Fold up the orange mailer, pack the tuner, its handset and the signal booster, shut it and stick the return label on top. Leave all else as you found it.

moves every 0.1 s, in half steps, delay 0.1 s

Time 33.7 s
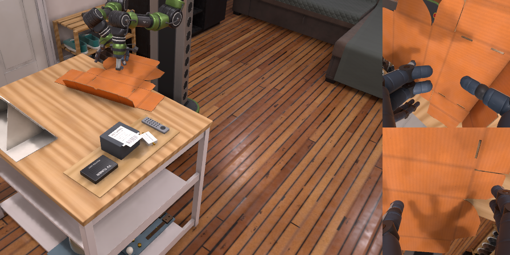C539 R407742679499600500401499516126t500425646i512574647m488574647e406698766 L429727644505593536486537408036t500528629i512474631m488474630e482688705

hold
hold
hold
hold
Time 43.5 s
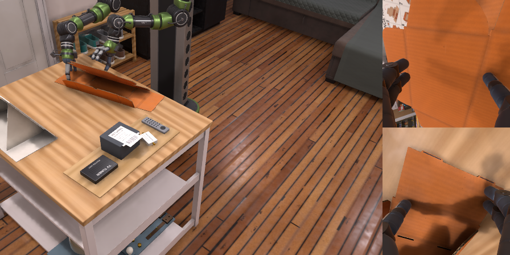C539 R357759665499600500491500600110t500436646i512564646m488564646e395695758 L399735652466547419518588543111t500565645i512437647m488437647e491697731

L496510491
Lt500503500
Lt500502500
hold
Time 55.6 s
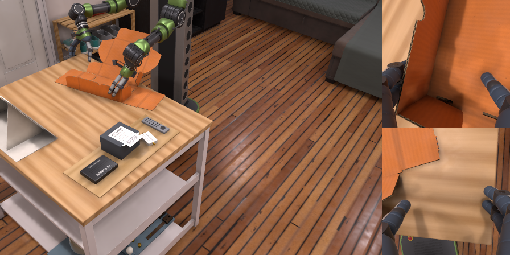C539 R362754707482590460411503546110t500436646i512563647m488563647e419699793 L422754629452586482522531592100t500562645i512446647m488445647e486684696

R526520453484486512500 Lt500498501i500498500
R504506443497496503500
R491496437507498498500
R482488432519500493500
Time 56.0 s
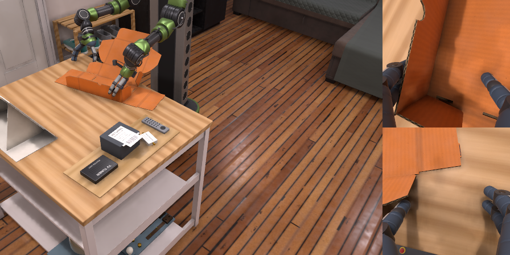C539 R366757699479584451408500539110t500436646i512563647m488563647e420699796 L422754629452586482522531592101t500563645i512445647m488444646e486684696

R476484429529500487500
R477486425538504482500
R481490420548506478500t500499500
R492494417558510477500
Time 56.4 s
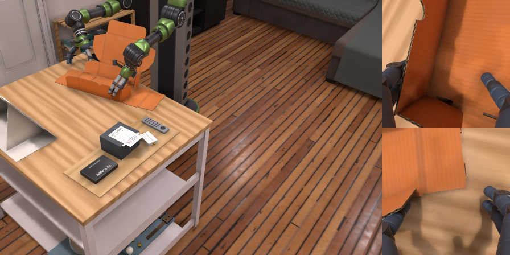C539 R362755688486593465408501539110t500436646i512563647m488563647e409700784 L422754629452586482522531592101t500563645i512444647m488444646e486684696

R506496412567508477500
R526498416562506480500
R544500425550504483500
R560502442537502486500t500500499
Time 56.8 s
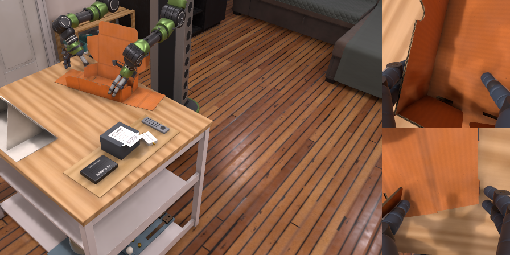C539 R364755674498600500410498543111t500435646i512563647m488563647e394695759 L422754629452586483522531592101t500563645i512444647m488444646e486684696

R572504458530502488500 Lt500498501
R575506477524500490500
R571506493517500492500
R553506503510500494500
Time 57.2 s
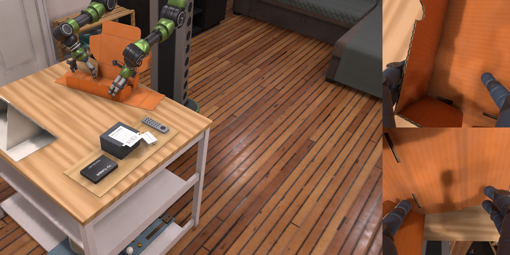C539 R375756668504598518410496543110t500437645i512563647m488563647e391688744 L422754629452586482522531592101t500563645i512444647m488444646e486685696

R536504506
hold
hold
Rt500499500
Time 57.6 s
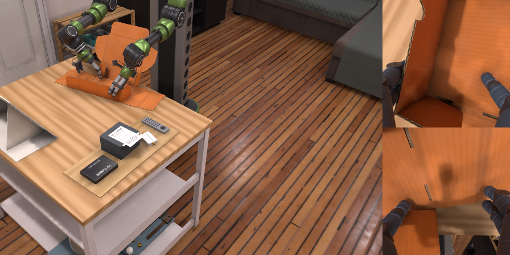C539 R381756669506598521410496543110t500436645i512563647m488563647e393688744 L422754629452586482522531592101t500563645i512444647m488444646e486685696

hold
hold
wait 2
R501500498
Rt500499501
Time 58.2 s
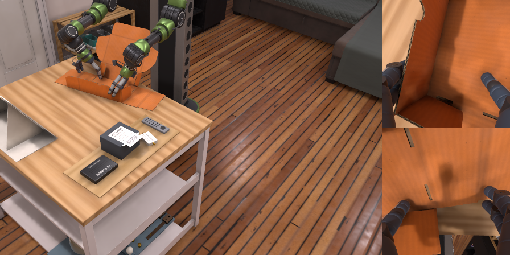C539 R381756669506598521410497543111t500435645i512563647m488563647e393689744 L422754629452586482522531592101t500562645i512444647m488444646e486685696

hold
hold
hold
hold
R481502495495502505500t500501500
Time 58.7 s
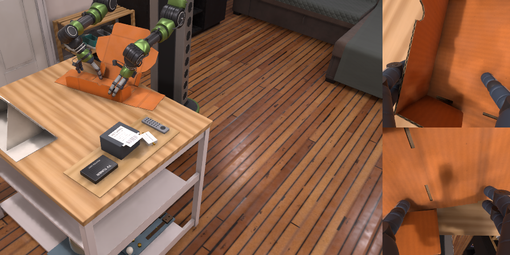C539 R381756669506598521410497543112t500435646i512563647m488563647e393688744 L422754629452586482522531592101t500562645i512444647m488444646e486685696

R460506493487502509500
R440508498482502512500
R433508508480502511500t500500499
R436506519479502509500
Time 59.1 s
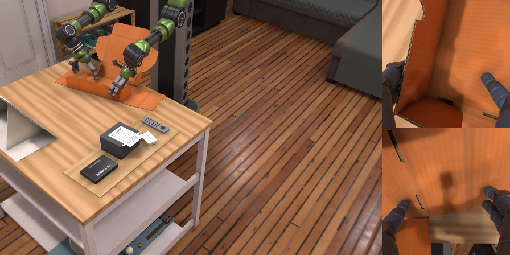C539 R374757668502599514410496544110t500436646i512563647m488563647e392689745 L422754629452586483522531592101t500562645i512444647m488444646e486685696

R442498527483504508500
R453468518491522510500
R461434499499544510500
R462402473505562512500
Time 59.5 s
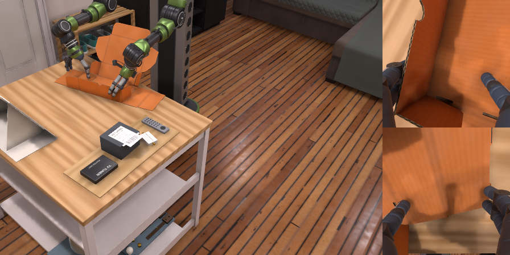C539 R365755671498600506414495550111t500435645i512563647m488563647e392692752 L422754629452586482522531592101t500562645i512444647m488444646e486685696

R460392451509570511500
R458404428509566511500
R457428409510560509500
R459466401508550508500
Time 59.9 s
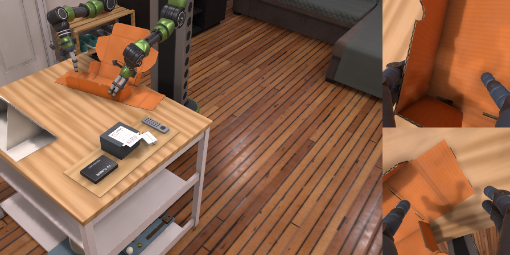C539 R357739663495599512439487578111t500435645i512564647m488563647e390690748 L422754629452586482522531592101t500562645i512444647m488444646e486685696

R463500402509542507500
R473540426507532504500
R485566458510522503500
R505566504510512501500
